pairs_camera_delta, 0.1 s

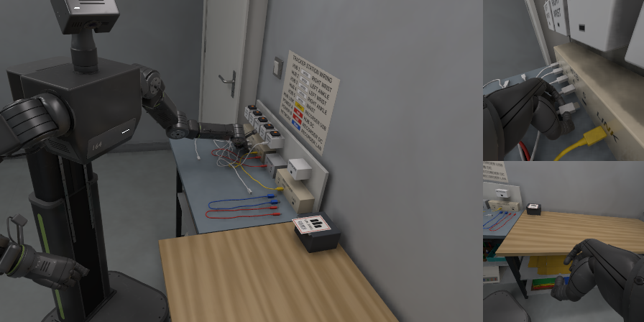R -387 255 816, 0 48 88, 98 16 -9, 14, tips 14 20 90, 14 58 91, 6 36 62, -8 34 55, -18 33 50. L 28 -54 1788, 39 71 58, 31 49 -81, 6, tips 15 -26 91, 15 -50 92, 6 -39 52, -9 -36 46, -19 -36 42. Base. Camera 843, 10 -86 -49

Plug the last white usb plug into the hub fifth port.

R: position x=+0 y=+0 z=+0 rotation rx=+0.1 ry=+0.0 rz=+0.0 thumb thumb_x=+0 thumb_y=+0 thumb_z=+0 index index_x=+0 index_y=+0 index_z=+0 middle middle_x=+0 middle_y=+0 middle_z=-1 ring ring_x=+0 ring_y=+0 ring_z=-1 little little_x=+0 little_y=+0 little_z=+0 | L: position x=+0 y=+1 z=+0 grip=-6 thumb thumb_x=+0 thumb_y=-13 thumb_z=-6 index index_x=+2 index_y=+13 index_z=-7 middle middle_x=+0 middle_y=+0 middle_z=+0 ring ring_x=+0 ring_y=+0 ring_z=+0 little little_x=+1 little_y=+1 little_z=+1 | base forward=+0 left=+0 turn_left=+0.0
